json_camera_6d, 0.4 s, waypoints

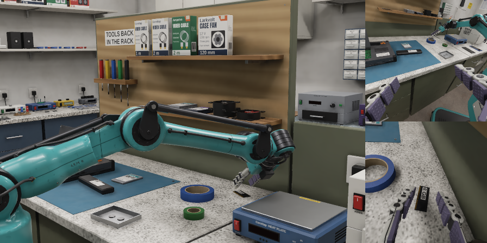R 208 202 1403, -28 54 79, 92 -8 38, 49. L -694 73 1306, 94 29 20, 26 -22 -94, 116. Camera 471, -1 -99 -16
{"right": {"position": [0.208, 0.202, 1.403], "rotation": [-0.266, -0.835, 0.481, 0.922, -0.075, 0.379], "gripper": 0.049}, "left": {"position": [-0.694, 0.073, 1.306], "rotation": [0.228, -0.933, 0.278, 0.263, -0.216, -0.940], "gripper": 0.116}}

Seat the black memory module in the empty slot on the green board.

{"right": {"position": [0.203, 0.231, 1.413], "rotation": [-0.266, -0.835, 0.481, 0.922, -0.076, 0.379], "gripper": 0.042}, "left": {"position": [-0.694, 0.073, 1.306], "rotation": [0.227, -0.933, 0.278, 0.263, -0.216, -0.940], "gripper": 0.116}}
